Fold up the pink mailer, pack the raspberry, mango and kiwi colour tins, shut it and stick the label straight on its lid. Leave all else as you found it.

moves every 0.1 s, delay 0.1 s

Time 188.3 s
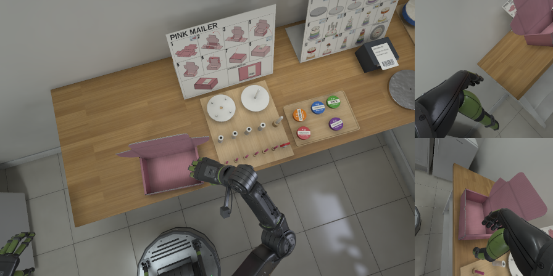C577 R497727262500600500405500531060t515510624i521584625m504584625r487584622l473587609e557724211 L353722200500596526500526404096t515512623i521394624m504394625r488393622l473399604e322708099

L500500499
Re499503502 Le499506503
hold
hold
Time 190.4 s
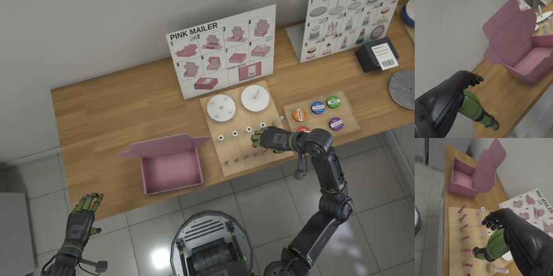C577 R555727290500600500406500534060t515510624i521584625m504584625r487584622l473587609e612726239 L409723233501597526497526404096t515512623i521394624m504394625r488393622l473399604e374712135

B509445496
B508452496
B507460497
B505468498
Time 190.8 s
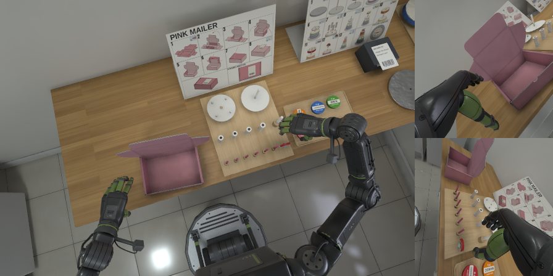C577 R582727302500600500406500535060t515510624i521584625m504584625r487584622l473587609e639726250 L435722247501597526496526404096t515512623i521394624m504394625r488393622l473399604e399712151

B504476498
B503485498
hold
hold
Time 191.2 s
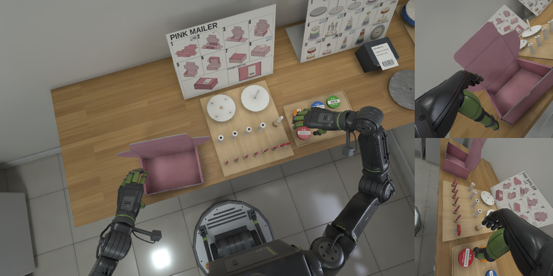C577 R590727306500600500407500536060t515510624i521584625m504584625r487584622l473587609e645726253 L443722252501597526495526404096t515512623i521394624m504394625r488393622l473399604e406712154

hold
hold
hold
hold
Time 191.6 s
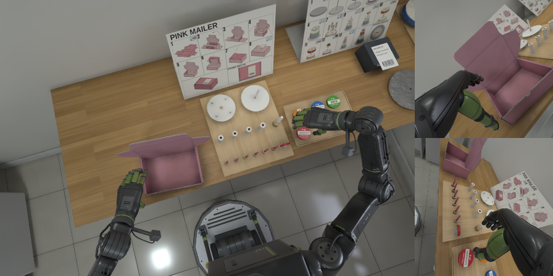C577 R589727305501600500407500536060t515510624i521584625m504584625r487584622l473587609e645726253 L442723252502597526495526404096t515512623i521394624m504394625r488393622l473399604e405712155

hold
hold
R500499499500501500500r500501500 L499499499t500499500i500502501m500502500r500501500l499499499
R504501501500508500500t500499500i500501500m500501500r500502500l500501500 L493500498500504500500t500497501i500504501r500503500
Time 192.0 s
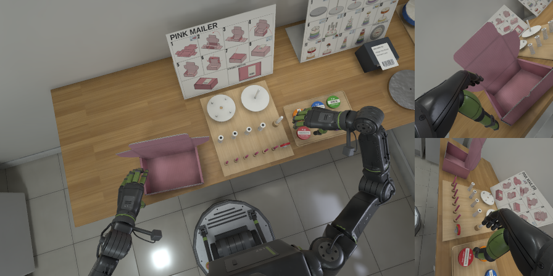C577 R590727306500600500407500536060t515510624i521584625m504584625r487584622l473587609e646726253 L443723252501597526495526404096t515512623i521394624m504394625r488393622l473399604e406712155

R507503503500515500500t500497500i500502500m500502500r500503500l500503500 L487500497500507500500t500491502i500508502m500505500r500505500l499500500
R509504503500518500500i500502500l500502500 L485500496500508500500t500495502i500499500m500501501
R509504503500519500500t500497500i500503500m500503500r500502500l500502500 L484499496501508500500t500490502i500499500m500502501r500505500l500501500
R508504503500519501500i500502500 L484499496501508500500t500499500i500497499m500504500
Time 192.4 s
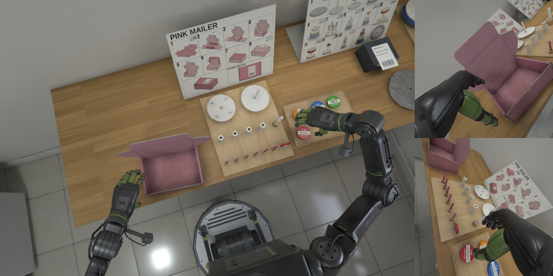C577 R592728307501600500415501553063t515507624i521586625m504586625r487587622l473589609e649725249 L438723251503597526487526404090t515505625i521403627m504398625r488398622l472401605e406710150

R508504503500519501500t500498500i500502500m500502500r500502500l500501500 L484500497500508500500t500498499r500505500l500501501
R508505503500519500500 L485500497500508500500m500504500
R508505504500519500500t500498500i500502500m500502500r500502500l500502499 L485500497500508500500t500498499i500504498m500505500r500505500l499501500
R507506503500519500500 L484500497500508500500t500498500m500505500
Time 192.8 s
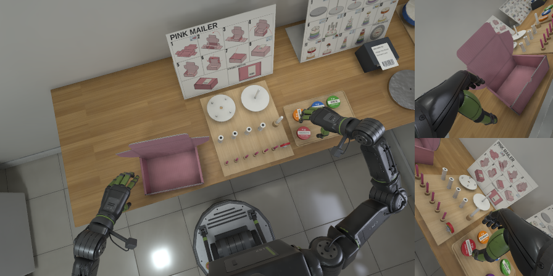C577 R596731309500600500437500578068t515505624i521588625m504588625r487589622l473590609e654723243 L431723249507596525473526407084t515502624i520404627m504402625r488404622l473404606e408708145

R506507503500518500500l500502499 L484501497500508500500t500495500i501505498m500505500r500505500l500503501
R505507503500518500500i500501500l500501500 L485501496499508500500t500496500m500504500l500502501
R505508502500519500500t500499500m500501500r500501500l500501500 L485500497499508500500t500492501i500503501m500502500r500505500l500504502
R505509501500519500500 L485500497500508500500t500497500i500504500m500504500r500503500
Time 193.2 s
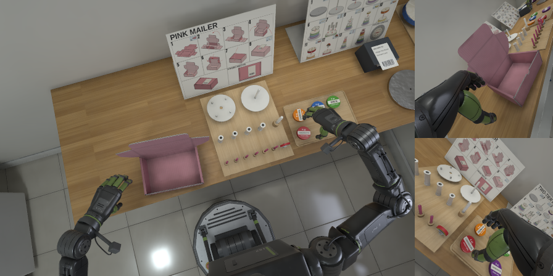C577 R599734310500600500458500591071t515504624i521590625m504590625r487590622l473592608e655723241 L425723248510597524463526411074t515497624i521409625m504408625r488409622l472407607e408708145

R504510501500518500500 L485500497500508500500t500491500i500506500m500502500r500505500l500505501
R502511501500518500500 L485500497500508501500t500499500i500503500m500504500
R501512501500519500500 L485500497500508501500t500496500i500503500r500505500l500504500
R501513501500519500500 L485500497500508500500t501484498i500510499m500507499
